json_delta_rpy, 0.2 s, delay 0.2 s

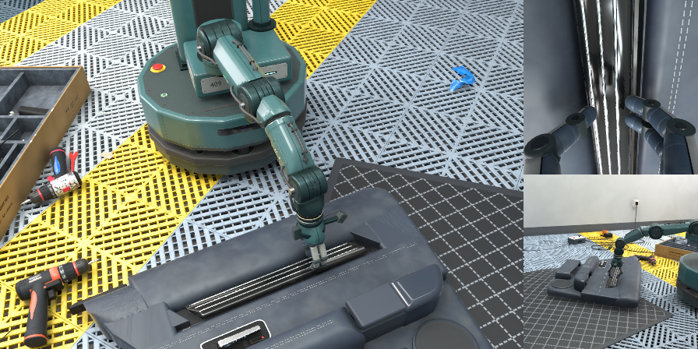R 659 67 87, 10 2 -100, 99 13 10, 26, tips 0 -20 122, 10 20 124, -10 20 124. Camera 1349 -188 1049, -72 15 -68, 26 96 -6

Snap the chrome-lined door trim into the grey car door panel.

{"arm": {"position": {"x": 1.9, "y": -13.1, "z": -1.7}, "grip": 0.02, "thumb": {"thumb_x": 0.0, "thumb_y": 1.8, "thumb_z": -0.6}, "index": {"index_x": 0.0, "index_y": -1.2, "index_z": -0.1}, "middle": {"middle_x": 0.0, "middle_y": -1.0, "middle_z": -0.1}}}
